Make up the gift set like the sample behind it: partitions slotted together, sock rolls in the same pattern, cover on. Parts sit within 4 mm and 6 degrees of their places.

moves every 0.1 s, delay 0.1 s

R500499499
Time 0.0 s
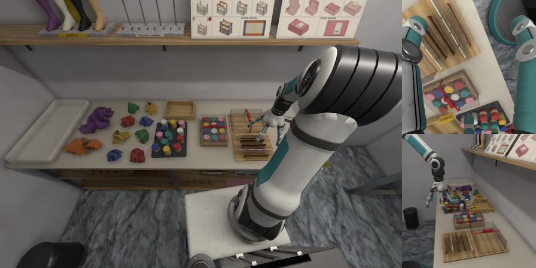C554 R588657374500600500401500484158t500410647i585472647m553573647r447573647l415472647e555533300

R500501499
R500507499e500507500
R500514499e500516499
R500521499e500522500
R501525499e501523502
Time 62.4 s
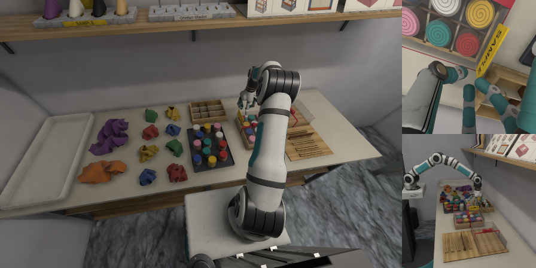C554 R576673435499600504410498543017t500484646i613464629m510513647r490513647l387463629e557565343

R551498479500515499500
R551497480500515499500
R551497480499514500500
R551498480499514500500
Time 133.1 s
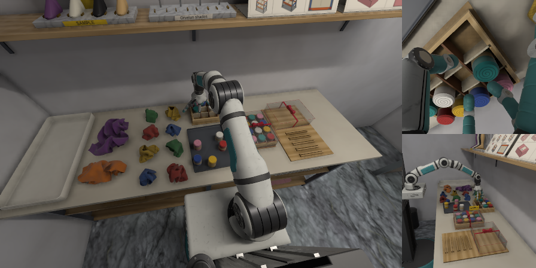C554 R499683444499599511493489599057t500463646i609465632m521530647r478530646l390464632e523577348

R531501453499513500500l497499497
R532501453499512500500l498499498
R532501453499512500500i501500499
R532501453499512500500l496499496
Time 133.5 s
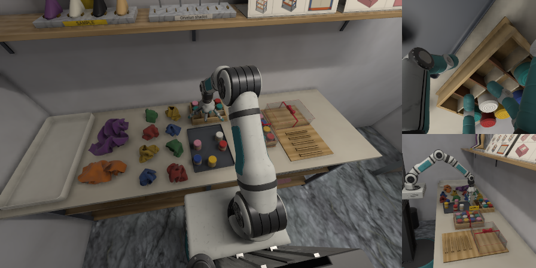C554 R512684425501599511511489599057t500463646i612464630m521530647r478530646l390464632e528560338

R531501453499513500500
R531501453500513500500
R530502456500512500500
R523507466500508500500
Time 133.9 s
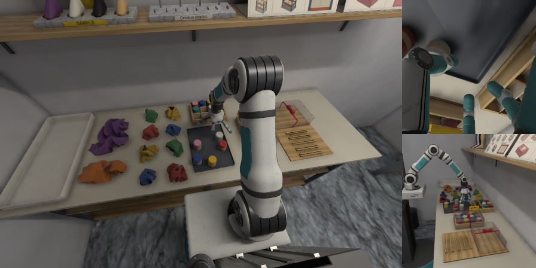C554 R525685405503599511530489595057t500463646i613464629m521530647r478530646l389464631e534549329

R514512479499505500500
R506509491
R503503497
hold
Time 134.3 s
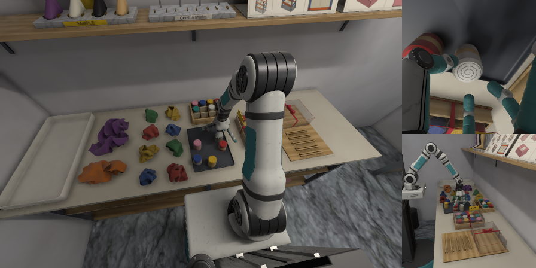C554 R531689396503599510538490592057t500463646i613464629m521530647r478530646l389464631e536546326

hold
R500506499
R500514500t500501500m499498500r501499500l498499498
R500517500t500504500m497496500r502497500
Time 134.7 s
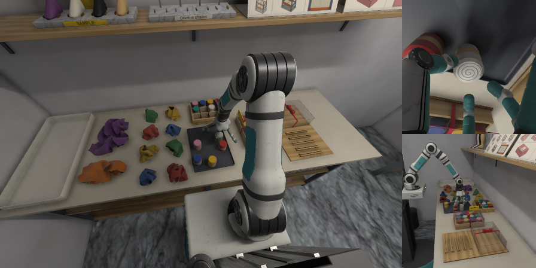C554 R531689396504599510538490592057t500463646i613464629m521530647r478530646l389464631e536547327

R501514499m497496500
R501507499t500504500m497496500r502497500
R501502499t500504500m497496500r502497500
Rt500502501m500499500r502497501
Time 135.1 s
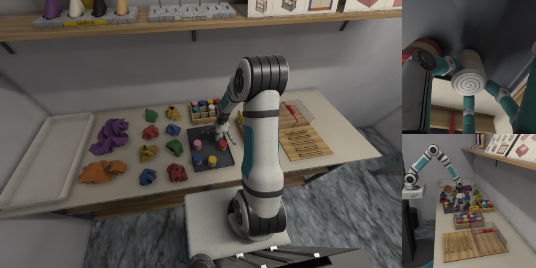C554 R531695395504599510538490592050t500467646i613464629m519526647r480527646l389464631e536550330

Rt500499500r503497500
Rt500504498i499500501m497496498r501498499l499500499
Rt500508496i496501504m494492496r503496497l502500502
R501497499t500512495i494502505m493490495r505493496l505502504
R501486499t500511496i494502505m494491496l507502506
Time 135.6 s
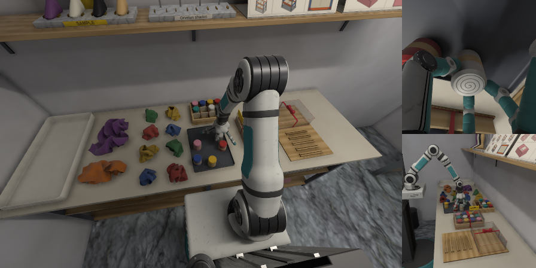C554 R531695396504599510538490592046t500469646i611464631m518525646r482525646l390464632e536550331

R501474499i494502505l506502505
R501462500i494502505l506502505
R499455503i494502504
R494458515500497500500i494502504
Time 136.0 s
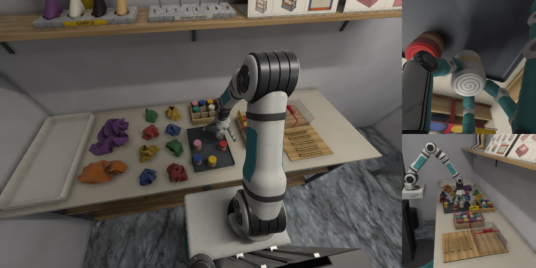C554 R531683396504599510538490592045t500469646i603467637m518525646r482524646l397467638e537545325

R489469528500492500500i493502504l502501501
R485484540500489500500i493502504
R483494546500488500500i493502504
R481499548500488500500i494502503l504501502
